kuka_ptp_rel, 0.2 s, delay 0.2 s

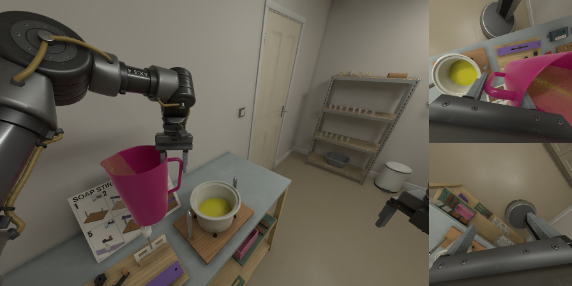R joints 142 50 -134 121 -73 27 -140, 432 -379 387, 0 0 -100, -92 -39 0, 110. L joints 133 13 -138 82 -72 58 -9, 534 230 439, -24 2 -97, -43 89 12, 55. Torso joints 880. Base. Head 11 27. Camera 141 17 755, 87 17 -45, 19 -98 0

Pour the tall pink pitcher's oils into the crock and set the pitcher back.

L: PTP_REL {A1 -0.01, A2 0.04, A3 -0.08, A4 -0.03, A5 0.00, A6 0.00, A7 -0.10}
L: GRIP(46.4)
SET_base({forward 0.1, left 0.0, turn_left 6.74})
